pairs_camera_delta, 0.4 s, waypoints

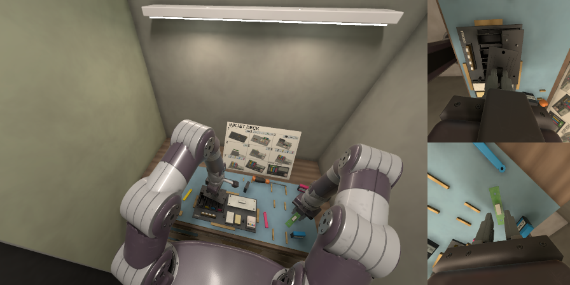R 402 344 753, 0 72 70, 56 58 -59, 26. L 8 256 788, -1 71 71, 44 -63 64, 10. Base. Camera 845, 0 -71 -70

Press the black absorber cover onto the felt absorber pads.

R: position x=+0 y=+0 z=+0 rotation rx=+0.1 ry=+0.0 rz=+0.0 | L: position x=+69 y=+50 z=-46 rotation rx=-0.4 ry=-6.7 rz=-7.3 grip=-10 | base forward=+0 left=+0 turn_left=+0.0
